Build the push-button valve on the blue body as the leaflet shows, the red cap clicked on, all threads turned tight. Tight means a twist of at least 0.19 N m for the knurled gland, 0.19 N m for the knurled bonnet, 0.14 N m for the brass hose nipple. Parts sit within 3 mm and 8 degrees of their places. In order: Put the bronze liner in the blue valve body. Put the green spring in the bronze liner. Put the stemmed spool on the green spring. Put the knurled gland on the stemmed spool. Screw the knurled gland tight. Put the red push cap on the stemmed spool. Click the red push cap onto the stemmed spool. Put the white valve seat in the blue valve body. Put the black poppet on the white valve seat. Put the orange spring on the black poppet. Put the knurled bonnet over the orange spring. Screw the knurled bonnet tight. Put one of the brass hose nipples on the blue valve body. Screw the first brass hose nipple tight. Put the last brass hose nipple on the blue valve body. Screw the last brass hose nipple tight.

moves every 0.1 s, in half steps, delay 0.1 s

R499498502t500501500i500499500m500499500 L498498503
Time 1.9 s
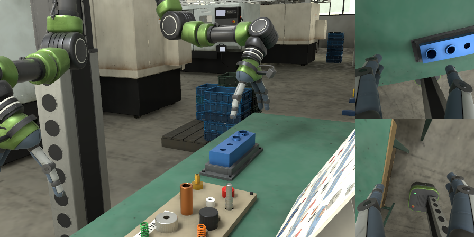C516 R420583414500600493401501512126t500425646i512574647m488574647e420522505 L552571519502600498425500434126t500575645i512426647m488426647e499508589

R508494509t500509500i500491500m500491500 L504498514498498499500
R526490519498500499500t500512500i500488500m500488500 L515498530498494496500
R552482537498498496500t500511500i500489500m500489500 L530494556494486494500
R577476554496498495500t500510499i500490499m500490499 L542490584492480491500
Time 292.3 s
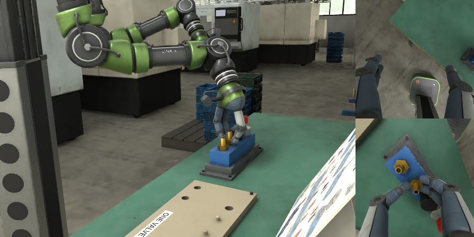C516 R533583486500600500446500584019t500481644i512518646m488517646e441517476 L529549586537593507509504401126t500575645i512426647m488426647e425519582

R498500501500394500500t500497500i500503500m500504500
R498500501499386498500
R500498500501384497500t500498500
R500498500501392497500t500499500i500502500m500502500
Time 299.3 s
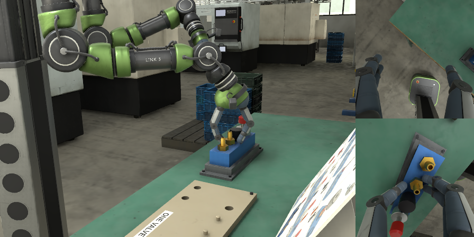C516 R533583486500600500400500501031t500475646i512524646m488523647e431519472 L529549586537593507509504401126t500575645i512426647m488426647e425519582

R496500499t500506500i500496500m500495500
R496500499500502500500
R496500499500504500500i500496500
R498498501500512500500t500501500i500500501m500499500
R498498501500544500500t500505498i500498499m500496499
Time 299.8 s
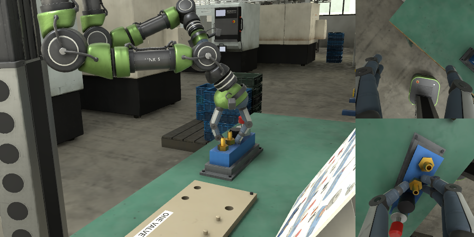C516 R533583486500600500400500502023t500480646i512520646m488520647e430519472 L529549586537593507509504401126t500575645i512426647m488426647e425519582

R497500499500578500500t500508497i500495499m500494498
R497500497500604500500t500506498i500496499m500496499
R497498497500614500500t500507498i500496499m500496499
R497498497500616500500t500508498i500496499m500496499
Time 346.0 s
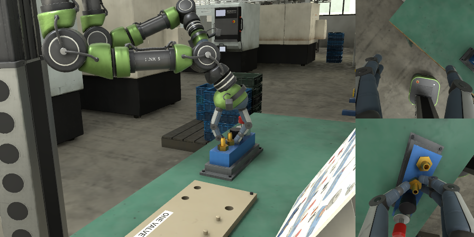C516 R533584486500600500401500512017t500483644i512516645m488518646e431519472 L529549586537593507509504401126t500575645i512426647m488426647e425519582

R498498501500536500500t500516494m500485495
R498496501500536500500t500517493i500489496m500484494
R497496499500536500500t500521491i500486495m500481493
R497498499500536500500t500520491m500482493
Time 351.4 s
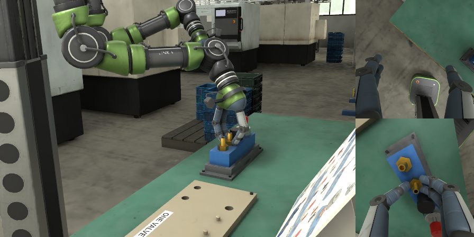C516 R533584486500600500438499579017t500483644i512518646m488516646e440518475 L529549586537593507509504401126t500575645i512426647m488426647e425519582

Rt500516494i500485495m500489496
Ri500485494m500488495
R497496499499504498500
R497498499499510498500t500515494m500489496
R497496499500514500500t500514494i500486495
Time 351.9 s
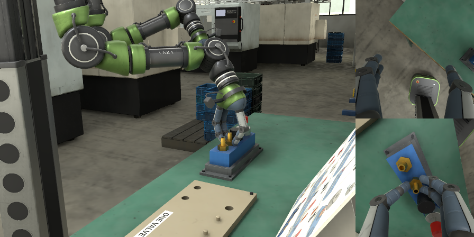C516 R533584486500600500440500580016t500483644i512518646m488516646e440518476 L529549586537593507509504401126t500575645i512426647m488426647e425519582

R497496497500514500500
R497496497500510500500m500490496
hold
Rt500514495
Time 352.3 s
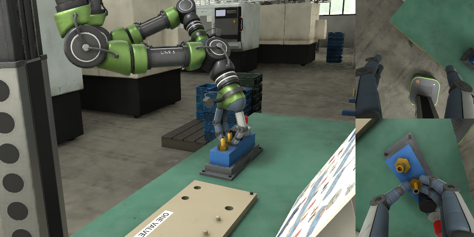C516 R533584486500600500445500584016t500483644i512518646m488516646e441517476 L529549586537593507509504401126t500575645i512426647m488426647e425519582

R495498498500502500500
hold
Rt500512495i500488496m500491497
Rt500506498i500494498m500496499
Rt500499500i500501500m500501500
Rt500498500i500502500m500502500
Rt500497500i500503500m500503500
R497498499t500497500i500504500m500504500
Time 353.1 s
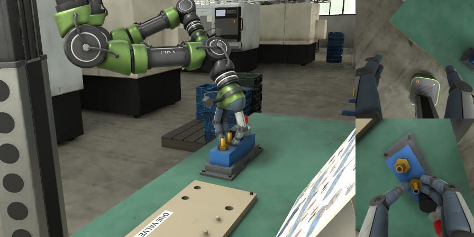C516 R533584486500600500446500584022t500480645i512520647m488518646e441517476 L529549586537593507509504401126t500575645i512426647m488426647e425519582

Rt500497500
Ri500502500
Rm500502500
R497490499t500498500
R497476499m500502500
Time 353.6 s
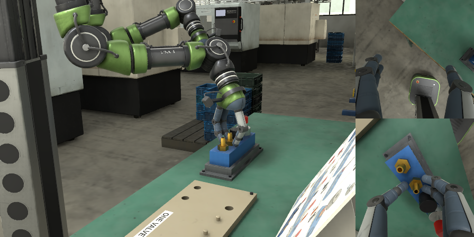C516 R533583486500600500446500584028t500478645i512523647m488522646e441517476 L529549586537593507509504401126t500575645i512426647m488426647e425519582

R497462499i500501500
R498454501
R498450501
R498450501
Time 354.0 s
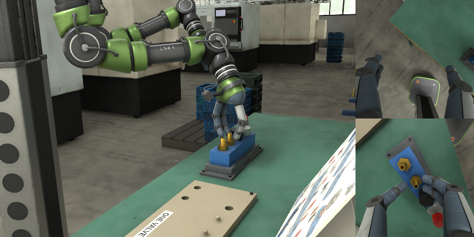C516 R533577486500600500446500584030t500476645i512523647m488523646e440518476 L529549586537593507509504401126t500575645i512426647m488426647e425519582

R497462499
hold
hold
hold
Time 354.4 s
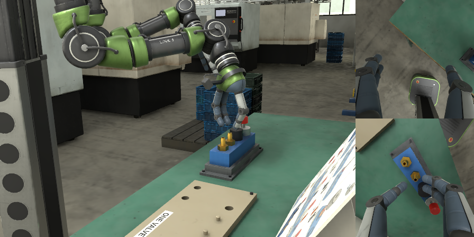C516 R533571486500600500446500584030t500476645i512524647m488523646e440518476 L529549586537593507509504401126t500575645i512426647m488426647e425519582

R498482501499500498500t500497500i500502500m500502500
R497462499499500496500t500489500i500510500m500511500
R492434494498500488500t500485500i500514500m500515500
R485418486498500482500
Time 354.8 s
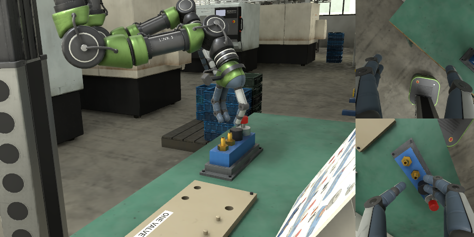C516 R533566485503600500446502584046t500468645i512531647m488531646e439518475 L529549586537593507509504401126t500575645i512426647m488426647e425519582

R471416472498500475500m500507500
R457426455497500473500
R440448436497500473500
R429466423497500473500
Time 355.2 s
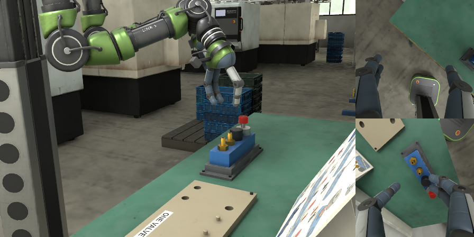C516 R528554480516599498447510584059t500461645i512537647m488538646e431519473 L529549586537593507509504401126t500575645i512426647m488426647e425519582

R426478420497500473500
R432482424497500473500
R446482440497500480500
R462482458499500484500
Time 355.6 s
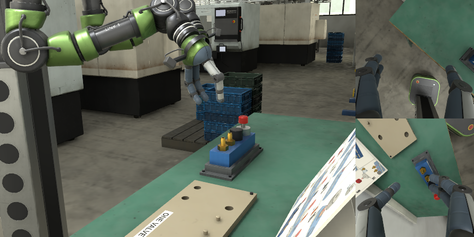C516 R515549465533594497449520584060t500461645i512537647m488538646e405517467 L529549586537593507509504401126t500575645i512426647m488426647e425519582

R480488477
hold
hold
hold
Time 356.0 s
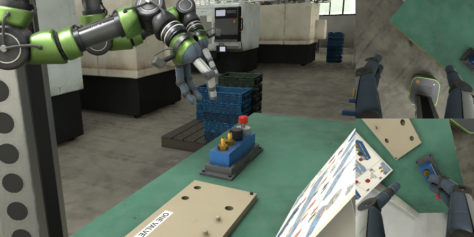C516 R513548463536593497450522584060t500461645i512537647m488538646e400516468 L529549586537593507509504401126t500575645i512426647m488426647e426519582

hold
hold
hold
hold
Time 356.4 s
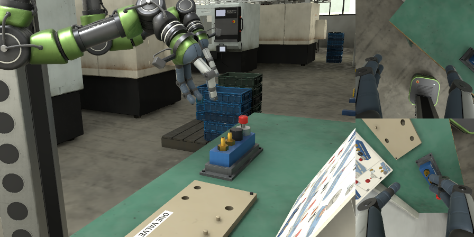C516 R513548463536593497450522584060t500461645i512537647m488538646e400516467 L529549586537593507509504401126t500575645i512426647m488426647e426519582

hold
hold
hold
hold
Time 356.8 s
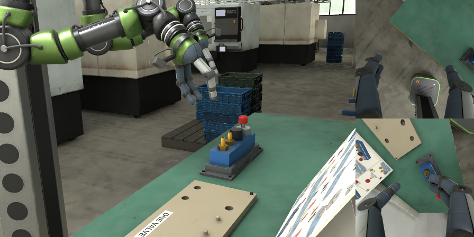C516 R513548463536593497450522584060t500461645i512537647m488538646e400516467 L529549586537593507509504401126t500575645i512426647m488426647e426519582

done
